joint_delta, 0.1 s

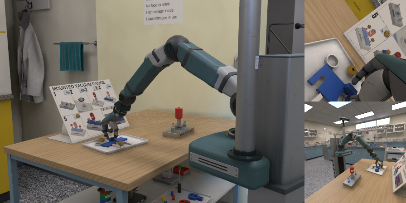R joints -8 53 79 10 -15, 751 97 28, 5 -15 -99, 94 34 0, 16, tips 15 25 124, 15 68 125, 6 44 74. Torso joints 609. Base. Camera -584 890 455, 78 -61 -16, -62 -79 -1

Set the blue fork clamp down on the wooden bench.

R500500500500500494t500505500i500496500m500500500
